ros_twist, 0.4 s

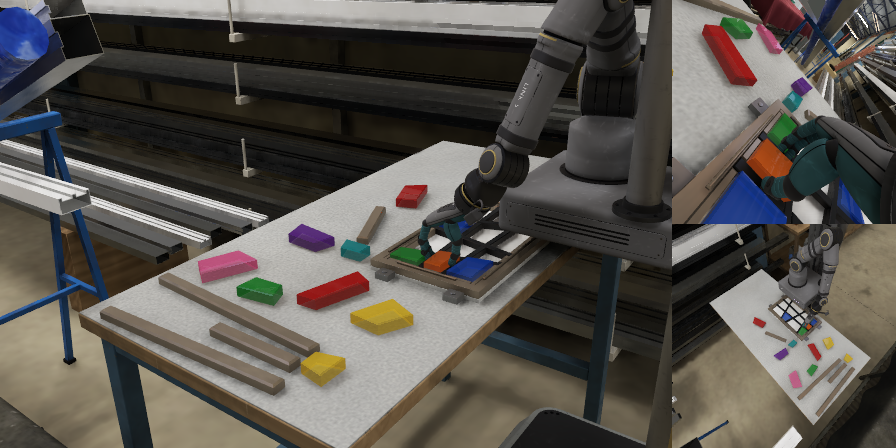R 233 287 34, 1 -1 -100, 100 0 1, 32, tips 13 16 104, 18 60 105, 3 61 105. Base. Camera -335 1242 575, 59 -70 -39, -77 -63 -4

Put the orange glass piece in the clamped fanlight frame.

twist: {linear: {x: 0.022, y: -0.023, z: 0.063}, angular: {x: 0.00, y: -0.01, z: -0.19}}
gripper: {position: 0.041}
thumb: {thumb_x: -0.002, thumb_y: -0.012, thumb_z: 0.000}
index: {index_x: 0.000, index_y: 0.016, index_z: -0.002}
middle: {middle_x: 0.000, middle_y: 0.018, middle_z: 0.000}
cmd_vel: {linear: {x: 0.000, y: 0.000}, angular: {z: 0.000}}
